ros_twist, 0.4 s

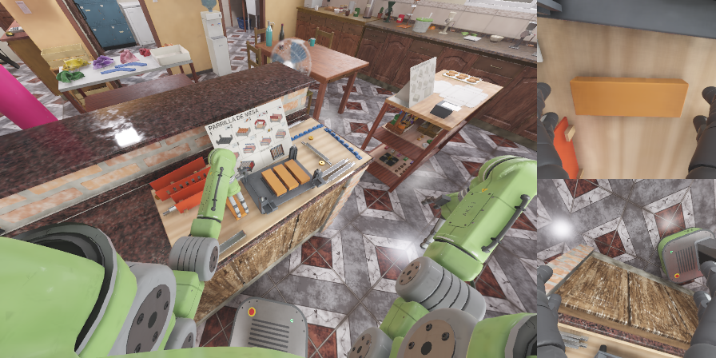R 440 -460 1113, 0 0 -100, -94 33 0, 126, tips 18 -86 139, 18 86 139, -18 86 139, -18 -87 139. L 506 242 976, 0 1 -100, -70 -71 -1, 126, tips 18 88 138, 18 -88 138, -18 -88 138, -18 88 138. Base. Camera 109 12 1660, 62 11 -78, 17 -99 0

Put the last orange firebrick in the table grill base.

right_twist: {linear: {x: 0.000, y: 0.000, z: 0.000}, angular: {x: 0.00, y: 0.00, z: 0.00}}
right_gripper: {position: 0.126}
right_thumb: {thumb_x: 0.000, thumb_y: 0.032, thumb_z: 0.017}
right_index: {index_x: 0.000, index_y: -0.037, index_z: 0.017}
right_middle: {middle_x: 0.000, middle_y: -0.038, middle_z: 0.017}
right_ring: {ring_x: 0.000, ring_y: 0.039, ring_z: 0.016}
left_twist: {linear: {x: -0.005, y: -0.002, z: -0.059}, angular: {x: 0.00, y: 0.00, z: 0.00}}
left_gripper: {position: 0.126}
left_thumb: {thumb_x: 0.000, thumb_y: 0.000, thumb_z: 0.000}
left_index: {index_x: 0.000, index_y: 0.000, index_z: 0.000}
left_middle: {middle_x: 0.000, middle_y: 0.000, middle_z: 0.000}
left_ring: {ring_x: 0.000, ring_y: 0.000, ring_z: 0.000}
cmd_vel: {linear: {x: 0.000, y: 0.000}, angular: {z: 0.000}}
